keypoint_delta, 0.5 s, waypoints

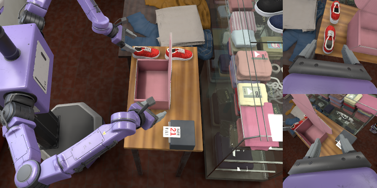R 13 912 413, 51 67 54, 73 0 -68, 62. L -94 1094 882, 71 71 -2, -3 0 -100, 83. Camera 1196, -4 88 47, 100 5 0

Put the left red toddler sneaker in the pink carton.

R520515513479505500488506511 L502503502499501499502501498
